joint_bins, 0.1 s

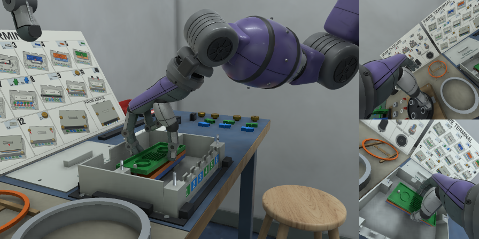R joints 35 3 -54 95 -10 -83 54, 428 61 49, 0 0 -100, 100 1 0, 54, tips 14 7 124, 24 76 125, 6 75 126, -10 43 56. L joints 64 91 -57 125 62 -55 43, 412 353 255, 0 0 -100, -100 0 0, 96, tips 15 12 123, 21 -106 124, 4 -106 125, -13 -107 122. Torso joints 510. Base. Camera 153 520 245, 41 -87 -25, -90 -43 -1

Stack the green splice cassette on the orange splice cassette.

128 128 128 127 128 129 128 105 128 128 128 128 128 128 128 128 128 128 128 128 128 128 128 128 128 128 128 255 128 128 128 128 128 128 128 128 128 128 128 128 128 128 128 128
